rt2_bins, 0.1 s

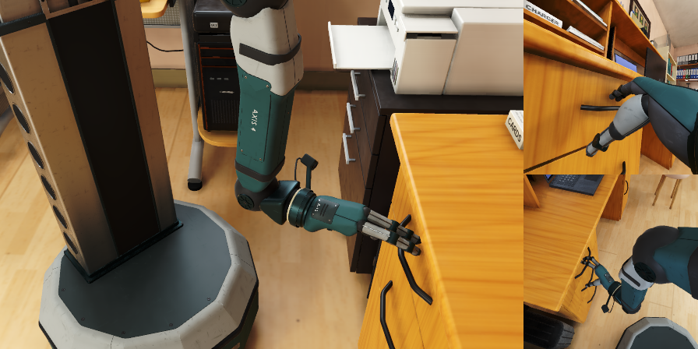R 549 182 659, 65 56 -51, 72 -26 64, 96, tips 15 -12 123, 21 98 126, 4 106 125. Camera 795 -327 1261, -55 51 -66, 68 73 0

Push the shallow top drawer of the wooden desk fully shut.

0 128 128 128 128 128 128 0 128 128 128 128 128 128 128 128 128
